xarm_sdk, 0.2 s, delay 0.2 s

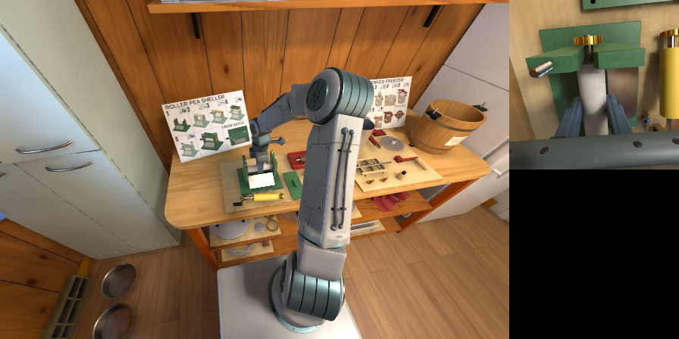R 558 1 102, 1 1 -100, -100 -1 -1, 31. Base. Camera 1 135 721, 66 -13 -74, -20 -98 0
arm.set_servo_cartesian([557.6, 0.8, 102.3, -179.5, 0.5, -89.3])
arm.set_gripper_position(239)
base.move(0.0, 0.0, 0.0)

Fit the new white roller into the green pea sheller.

arm.set_servo_cartesian([557.7, 0.9, 102.2, -179.5, 0.5, -89.3])
arm.set_gripper_position(355)
